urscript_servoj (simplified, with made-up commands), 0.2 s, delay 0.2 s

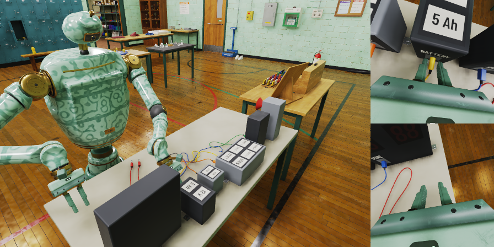R joints 29 66 -46 124 53 -77 78, 456 -317 141, 56 0 -83, 0 -100 0, 30. L joints 48 2 -57 64 28 -76 76, 610 27 54, 60 -1 -80, 0 -100 2, 24. Torso joints 354. Base. Camera 1092 -474 754, -58 66 -47, 76 66 -1
right: servoj([0.5026, 1.1530, -0.8026, 2.1726, 0.9337, -1.3387, 1.3677])
right: rq_move(186)
left: servoj([0.8369, 0.0400, -0.9939, 1.1166, 0.4899, -1.3284, 1.3249])
left: rq_move(198)
set_torso([0.354])
set_base([0.000, 0.000, 0.0000])

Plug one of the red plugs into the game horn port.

left: servoj([0.8298, 0.0470, -0.9862, 1.1513, 0.4952, -1.3583, 1.3324])
set_base([0.000, 0.000, 0.0001])
